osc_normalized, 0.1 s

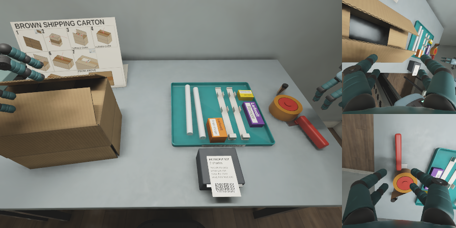R 487 -525 161, 0 0 -100, -17 98 0, 48, tips 18 -32 131, 19 32 131, -19 32 131, -19 -32 131. L 372 303 329, 33 -47 -82, 28 -78 56, 87, tips 19 52 131, 19 -52 131, -19 -52 131, -19 52 131. Base. Head 0 52. Camera 128 0 547, 62 0 -79, 0 -100 0

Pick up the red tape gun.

[0.000, 0.000, -0.131, 0.000, 0.000, 0.000, 0.17, 0.000, 0.000, 0.000, 0.000, 0.000, 0.000, 0.000, 0.000, 0.000, 0.000, 0.000, 0.000, 0.001, -0.002, 0.000, 0.000, 0.000, 0.000, -0.57, 0.000, 0.000, 0.000, 0.000, 0.000, 0.000, 0.000, 0.000, 0.000, 0.000, 0.000, 0.000, 0.000, 0.000, 0.000, 0.000, 0.000]
